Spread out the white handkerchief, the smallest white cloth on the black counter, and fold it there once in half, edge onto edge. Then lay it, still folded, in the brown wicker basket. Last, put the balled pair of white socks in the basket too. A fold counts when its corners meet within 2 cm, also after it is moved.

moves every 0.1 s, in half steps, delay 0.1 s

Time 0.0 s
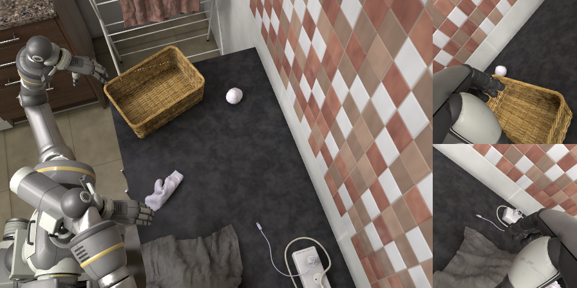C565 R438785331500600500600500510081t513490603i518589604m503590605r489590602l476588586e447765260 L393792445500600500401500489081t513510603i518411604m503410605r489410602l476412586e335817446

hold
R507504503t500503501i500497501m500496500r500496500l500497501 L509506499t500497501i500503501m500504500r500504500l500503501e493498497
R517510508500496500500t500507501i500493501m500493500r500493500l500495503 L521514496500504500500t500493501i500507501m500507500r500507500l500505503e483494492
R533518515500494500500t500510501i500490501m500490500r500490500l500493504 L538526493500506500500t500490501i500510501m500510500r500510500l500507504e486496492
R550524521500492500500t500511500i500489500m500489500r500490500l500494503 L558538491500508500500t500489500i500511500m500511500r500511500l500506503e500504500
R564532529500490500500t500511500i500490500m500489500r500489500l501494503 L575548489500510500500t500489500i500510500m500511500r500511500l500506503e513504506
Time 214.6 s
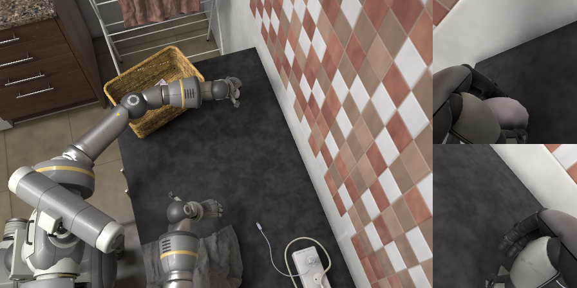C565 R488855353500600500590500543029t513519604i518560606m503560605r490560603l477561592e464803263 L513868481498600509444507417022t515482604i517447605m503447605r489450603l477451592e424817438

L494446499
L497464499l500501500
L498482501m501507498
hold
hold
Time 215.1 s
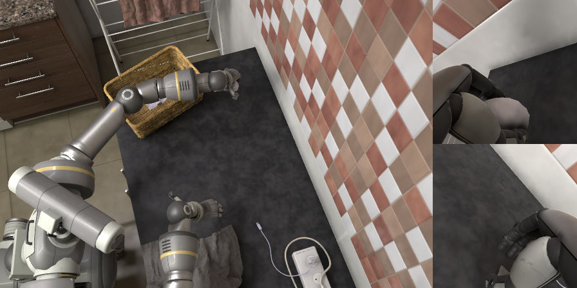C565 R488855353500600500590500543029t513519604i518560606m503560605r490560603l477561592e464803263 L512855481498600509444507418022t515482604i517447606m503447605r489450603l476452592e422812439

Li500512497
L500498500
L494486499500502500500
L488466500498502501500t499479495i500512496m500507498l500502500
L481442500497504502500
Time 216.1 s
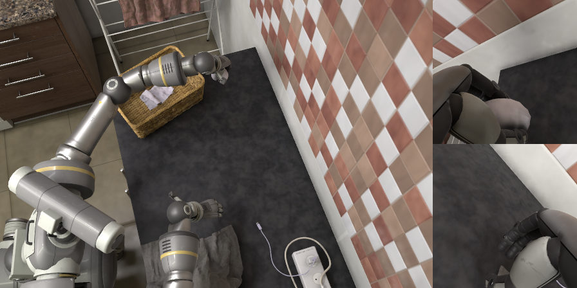C565 R488855353500600500590500543029t513519604i518560606m503560605r490560603l477561592e464803263 L499833480495600500438497421021t515482605i518448606m503448606r489450603l476453592e412804444

L401482495476518507500e416516535
L398496494475518508500e417518530
L395500494475518508500e421518525
L398504494475516508500
L408522495476514507500
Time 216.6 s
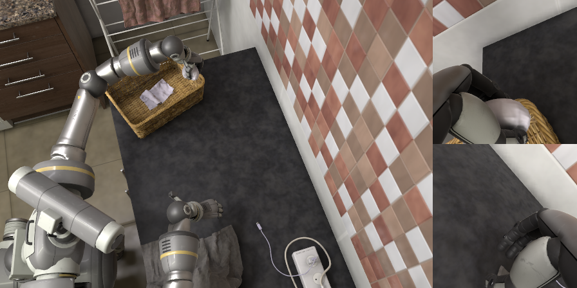C565 R488855353500600500590500543029t513519604i518560606m503560605r490560603l477561592e464803263 L472830477487597480427477435021t515482605i518448606m503448606r489450603l477454592e390807453

L422542496481514507500
L447562497487510506500
L474578500492504502500
L493588500
L498588501
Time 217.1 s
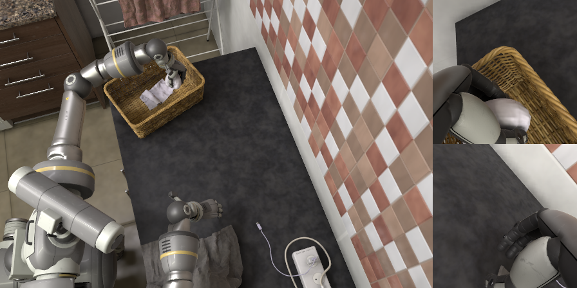C565 R488855353500600500590500543029t513519604i518560606m503560605r490560603l477561592e464803263 L456845476481593469424466445021t515482605i518448606m503448606r489450603l477454592e374813455

L500586500
L500584500500500500500
L500574500
L500558500
L500542500
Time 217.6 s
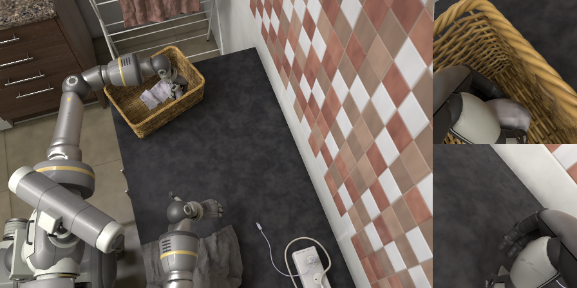C565 R488855353500600500590500543029t513519604i518560606m503560605r490560603l477561592e464803263 L456865476480593468424465446021t515482605i518448606m503448606r489450603l477454592e372816455

L500532500
L500518500
L500506500
hold
hold
Lt499481496i499509497m500504498r501501500l499498500
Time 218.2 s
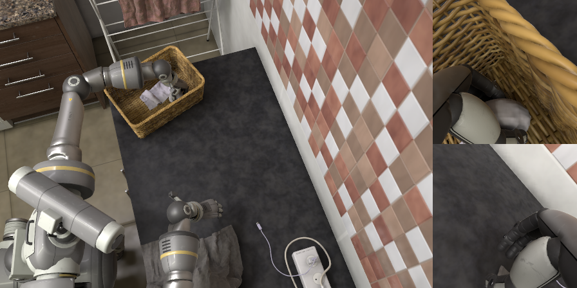C565 R488855353500600500590500543029t513519604i518560606m503560605r490560603l477561592e464803263 L456873476480593469424465445021t515482605i518448606m503448606r489450603l477454592e372816455

Lt498497501i500493501m500490501r500487502l498486502
Lt498516501i500475501m500480501r500472500l498472500
Lt498521500i500472499m501477500r501471498l501468496
Lt499521498i500475497m501479498r501478497
Lt499511498i500489497m500485497r501490498l502489496
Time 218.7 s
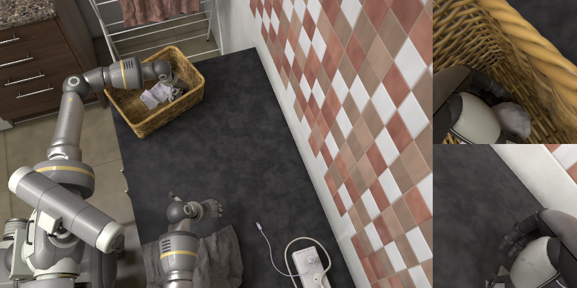C565 R488855353500600500590500543029t513519604i518560606m503560605r490560603l477561592e464803263 L456873476480593469424465445062t513499606i518423607m503426607r489422603l475424591e372816455

Lt500503499i500497499m500493498l501496498
Li500502500
Lm500501500
Lr500501500
hold
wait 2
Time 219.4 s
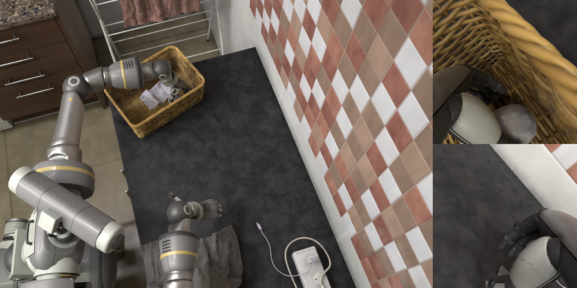C565 R488855353500600500590500543029t513519604i518560606m503560605r490560603l477561592e464803263 L456873476480593469424465445075t513505605i518417605m504417605r490417602l477418589e372816455

hold
hold
hold
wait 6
L500492500
L500480500
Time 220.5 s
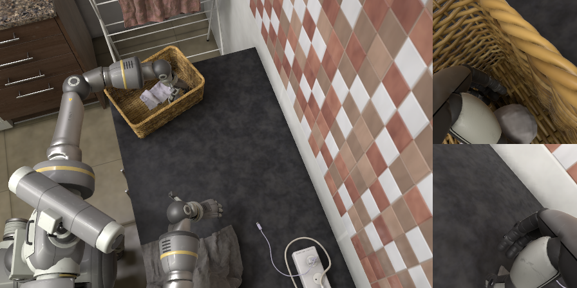C565 R488855353500600500590500543029t513519604i518560606m503560605r490560603l477561592e464803263 L456873476480593469424465445075t513505605i518417605m504417605r490417602l477418589e372816455

L498466501
L497456502
L498450504
L497448502
L491444501502500499500
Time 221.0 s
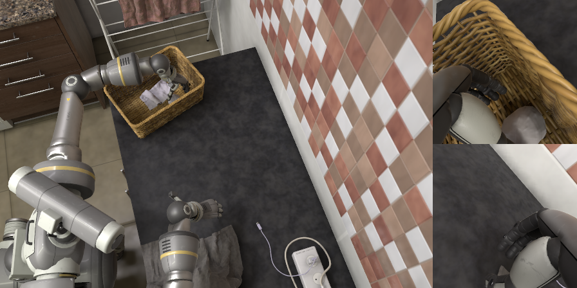C565 R488855353500600500590500543029t513519604i518560606m503560605r490560603l477561592e464803263 L456863477481593469424466445075t513505605i518417605m504417605r490417602l477418589e371816455

L484438500504502500500
L473430502506502499500
L463426501508502498500
L460426499508502498500
L460432499509502499500e477500500
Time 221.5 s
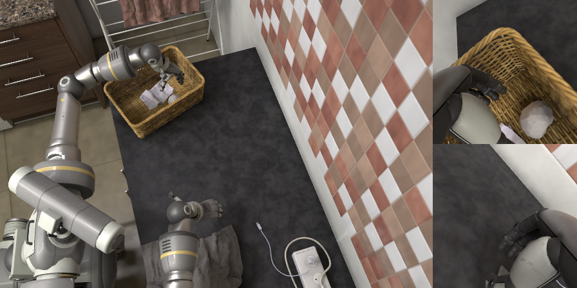C565 R488855353500600500590500543029t513519604i518560606m503560605r490560603l477561592e464803263 L450846477482595473423469445075t513505605i518417605m504417605r490417602l477418589e367816455

L467444499509502499500e481498500
L477460500e488498500
L488478500502500499500e496500500
Le498500501
hold
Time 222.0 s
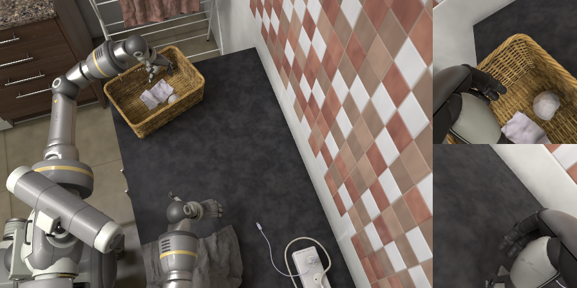C565 R488855353500600500590500543029t513519604i518560606m503560605r490560603l477561592e464803263 L443833477483596479422474444075t513505605i518417605m504417605r490417602l477418589e363816454

hold
L500500500
hold
hold
hold
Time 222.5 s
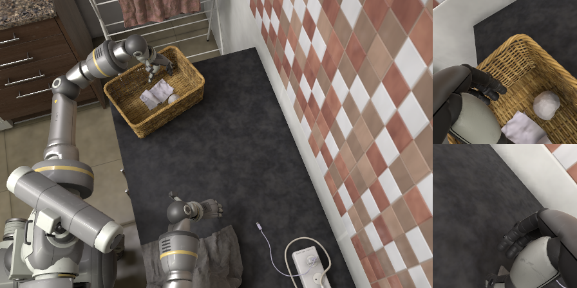C565 R488855353500600500590500543029t513519604i518560606m503560605r490560603l477561592e464803263 L443833477483596479422474444075t513505605i518417605m504417605r490417602l477418589e363816454

hold
hold
hold
hold
hold
